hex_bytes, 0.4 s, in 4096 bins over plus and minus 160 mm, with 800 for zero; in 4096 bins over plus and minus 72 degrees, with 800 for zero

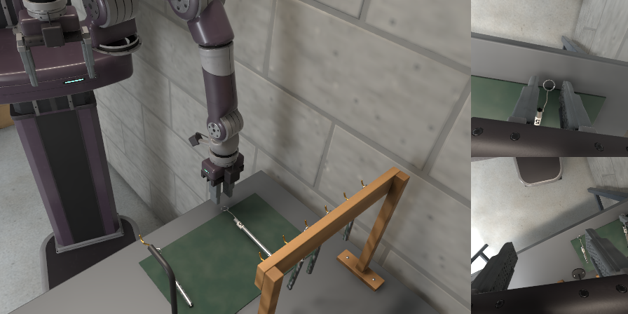R -311 432 715, 0 100 0, 92 0 39, 94. L 10 768 728, 0 100 -1, 76 0 65, 30. Base. Camera 810, 4 66 75, 100 -6 0

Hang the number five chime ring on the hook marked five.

8047FD7FF8008008000007FB80B874800800800AD7800800800
